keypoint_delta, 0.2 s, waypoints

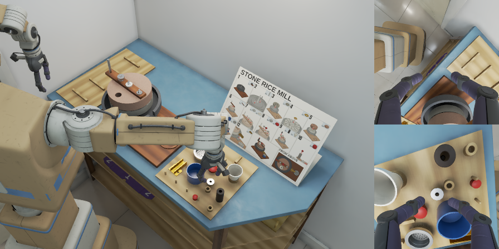R 91 1171 733, 0 100 0, -87 0 -49, 40, tips 0 -29 145, 0 28 146. L -543 977 1032, 1 100 1, -2 -1 100, 50, tips 0 34 146, 0 -33 147. Base. Camera 1229, 0 77 64, 100 0 0

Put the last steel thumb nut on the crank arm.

R499521499504500501496500497t500500500i500500500 L500500500501500496500500505i500500500 B500500499
